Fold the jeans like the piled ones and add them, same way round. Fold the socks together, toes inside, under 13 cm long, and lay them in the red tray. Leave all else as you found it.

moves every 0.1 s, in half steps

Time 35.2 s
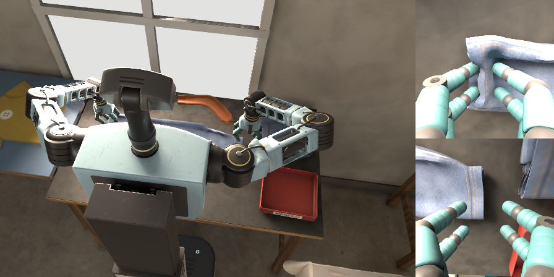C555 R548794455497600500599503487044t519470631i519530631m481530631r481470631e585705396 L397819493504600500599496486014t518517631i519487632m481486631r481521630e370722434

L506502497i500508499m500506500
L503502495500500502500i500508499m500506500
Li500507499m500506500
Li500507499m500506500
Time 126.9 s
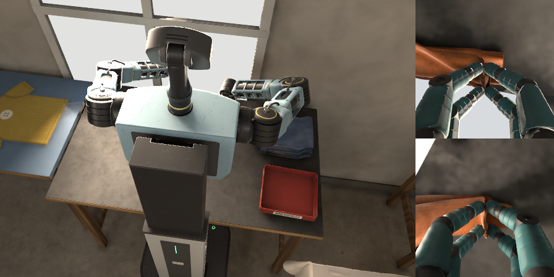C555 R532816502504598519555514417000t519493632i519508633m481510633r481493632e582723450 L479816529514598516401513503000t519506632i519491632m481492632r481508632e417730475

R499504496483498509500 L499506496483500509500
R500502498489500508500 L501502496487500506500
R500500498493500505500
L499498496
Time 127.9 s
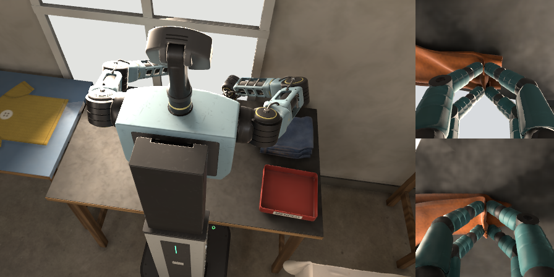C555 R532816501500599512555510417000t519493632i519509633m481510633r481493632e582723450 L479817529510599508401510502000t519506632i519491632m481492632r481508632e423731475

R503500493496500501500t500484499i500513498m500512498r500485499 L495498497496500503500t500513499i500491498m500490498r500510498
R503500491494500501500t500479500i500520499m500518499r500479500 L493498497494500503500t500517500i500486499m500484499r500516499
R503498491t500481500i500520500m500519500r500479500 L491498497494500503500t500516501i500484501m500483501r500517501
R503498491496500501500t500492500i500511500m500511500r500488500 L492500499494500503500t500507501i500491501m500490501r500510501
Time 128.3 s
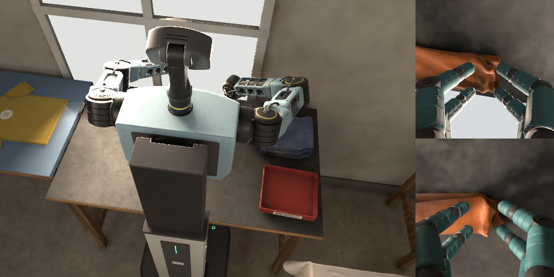C555 R533816500499600509555508417039t519472631i519526631m481526631r481474631e582723450 L478816529509599505400509502029t519523631i519478631m481478631r481522631e424731475

R503498491m500504500r500496500 L492500499494500503500t500502500m500497500r500503500
R503500491496500503500r500499500 L491498497494500503500i500499500
R503500491496500503500 L491498497494500503500
R503500491496500503500 L491498497
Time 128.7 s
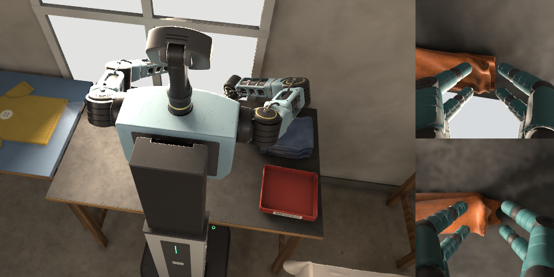C555 R533817499498600507555507416041t519471631i519528631m481528631r481471631e583723450 L477817529507600502400507502031t519524631i519476631m481477631r481523631e425731475

R503498491496500501500 L491500497496500503500
R503498491496500501500 L491500497497500505500
R503498491496500501500 L493498497496500503500
R505500491
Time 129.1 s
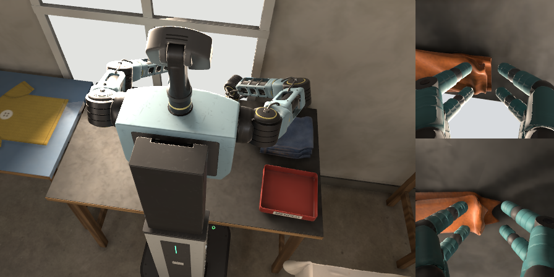C555 R534817498498600505555505416041t519471631i519528631m481528631r481471631e583723449 L475817529506600499400506502031t519524631i519476631m481477631r481523631e427731475

R503500493498500500500
L500498498
hold
hold
R500504498 L500506498
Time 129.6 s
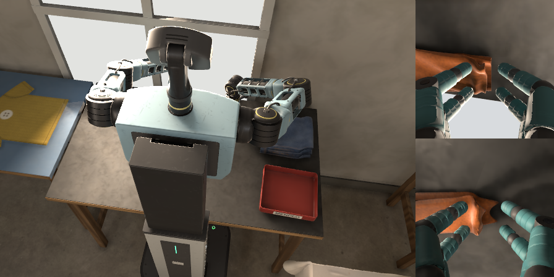C555 R534817497497600504555505416041t519471631i519528631m481528631r481471631e584723449 L475817529506600499400506502031t519524631i519476631m481477631r481523631e427731475

R500512500 L500512498
R502516500 L499516496
R502518502 L499516496
L500510498
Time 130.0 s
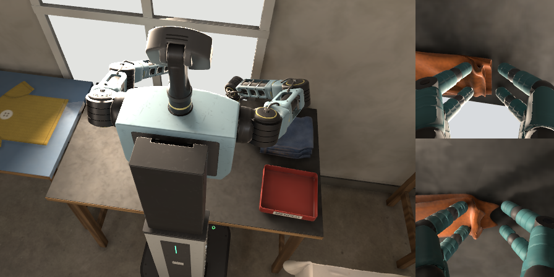C555 R534819498497600504555505416041t519471631i519528631m481528631r481471631e583724449 L476819529506600499400506502031t519524631i519476631m481477631r481523631e428732475

L500504498
hold
R500502498 Lm500499501
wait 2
R498502500t500505500i500495500m500495500r500505500 L502502498t500495500i500505500m500505500r500496500
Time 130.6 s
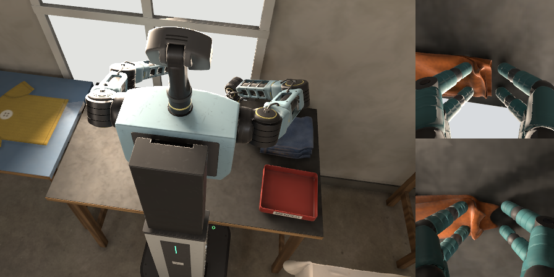C555 R534820498497600504555505416041t519472631i519528631m481528631r481472631e582725449 L476820529506600499400506502031t519524631i519476631m481477631r481523631e429732475

R498502502 L504502497
R496502503t500505500i500495500m500495500r500505500 L506502497t500495500i500505500m500505500r500496500
R496502503t500505500i500495500m500495500r500506500 L504502497t500495500i500505500m500505500r500496500
R496502503t500505500i500495500m500495500 L504502497t500495500i500505500m500505500r500496500
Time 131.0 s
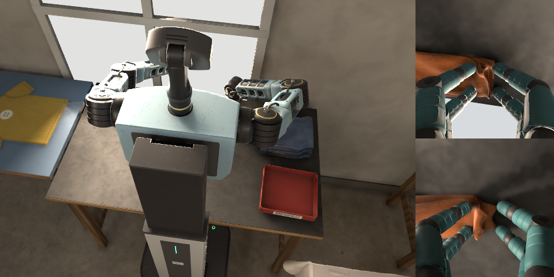C555 R534820499497600505555505416029t519477631i519522631m481522631r481477631e582725450 L477820529506600499400506502019t519517631i519481631m481482631r481518631e430732475

R496502503t500505500i500495500m500495500r500506500 L504502497t500495500i500505500m500505500r500496500
R496502503t500505500i500495500m500495500r500506500 L504502497t500495500i500505500m500505500r500496500
R496502503t500505500i500495500m500495500r500506500 L504502497t500495500i500505500m500505500r500496500
Rt500506500i500495500m500495500r500506500 L504502497t500495500i500505500m500505500r500496500
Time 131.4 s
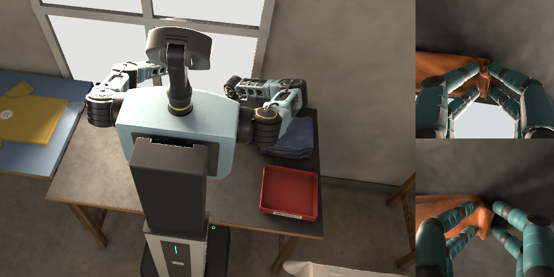C555 R533819500497600505555506416018t519482631i519517631m481517631r481482632e581725450 L478819529506600499400506502009t519511631i519486631m481486631r481514631e431732475

R498502502t500506500i500495500m500495500r500506500 L504502497t500495500i500506500m500505500r500496500
R496502503t500506500i500495500m500495500r500506500 L504502497t500495500i500506500m500505500r500496500
R496504503t500506500i500495500m500495500r500507500 Lt500494500i500506500m500506500r500496501
R496504503t500506499i500495500m500495500r500507499 L502502498t500494499i500507499r500495500
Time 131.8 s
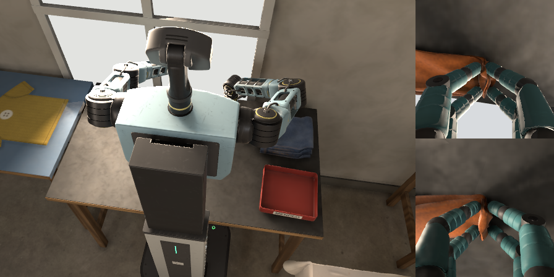C555 R532819501497600505555506416006t519488632i519511631m481511631r481487632e580725451 L479819529506600499400506502002t519507632i519489632m481490632r481510632e432732475

Rt500507499i500495500m500495500r500507499 L500504498t500498499i500502499m500506500r500495500
Rt500506500i500495500m500494500r500507500 Lm500507499r500494499
R500504498t500506500i500494500m500494500 Lm500503499r500493499
Rt500501499i500493499m500493499r500501499 Lr500492499
Ri500492498m500491498 Lt500492497i500511496m500512495r500489495
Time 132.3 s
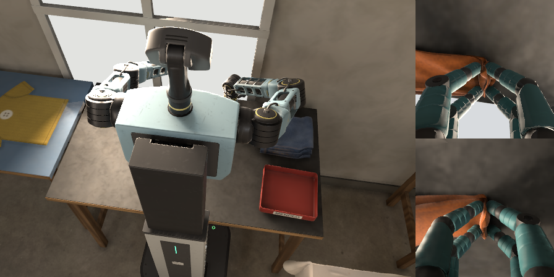C555 R532819501497600505555505416001t519491632i519508633m481509633r481489632e579725451 L479819529506600500400506502002t519507632i519488632m481490632r481508633e432732475

Rt500510496i500488494m500487494r500513494 Lt500487493i500520490m500521489r500481489
Rt500516493i500481489m500480489r500523490 Lt500482490i500527485m500529484r500474484
Rt500521490i500474484m500474484r500530485 Lm500528484
Li500526486
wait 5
R501498494 L497498496
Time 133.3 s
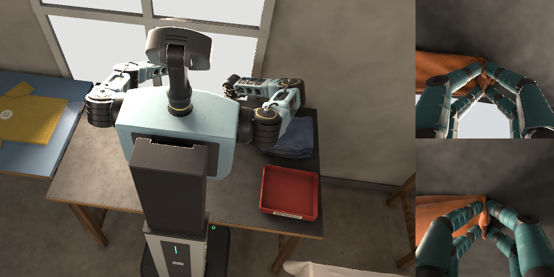C555 R532819501497600505554505416000t518492632i519508632m481508633r481490632e579725451 L479819529506600500400506502001t519506631i519489631m481491632r481508632e432732475

R499490490500500500500 L495490493500498498500
R498480486 L494480487499498496500
R495470481502500502500 L493470479501500492500
R492472471504500501500 L489472469500500488500
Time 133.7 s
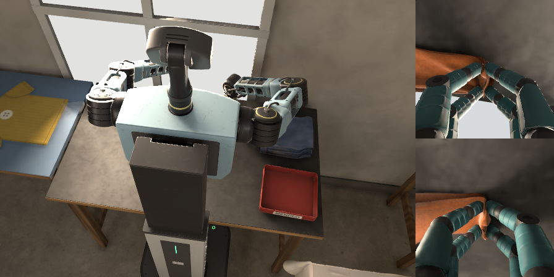C555 R532817500497600505554506416000t518492632i519508632m481508633r481490632e582724450 L478817527508600500400508501001t519506631i519489631m481491632r481508632e426731475

R488482461505500503500 L486480460500500484500
R487492453 L483490452500500484500
R486496448502500502500r500528484 L482496448500500484500
R483498444502500502500 L481498444500500484500
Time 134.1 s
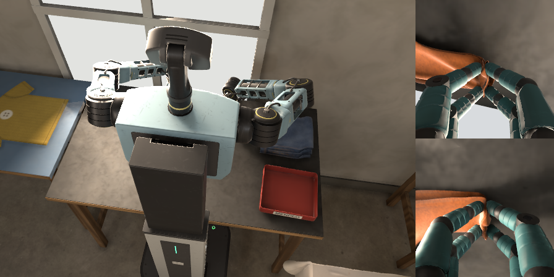C555 R530814493496600507554509416000t518492632i519508632m481508633r481490632e586722448 L476814520517599500401517501001t519506631i519489631m481491632r481508632e413730474

R483498440e516496487 L481498440498500484500
R482498436502500502500e515496490 L480498436498500484500
R482498436 L482498436498500486500
R483500438 L482500436498500486500
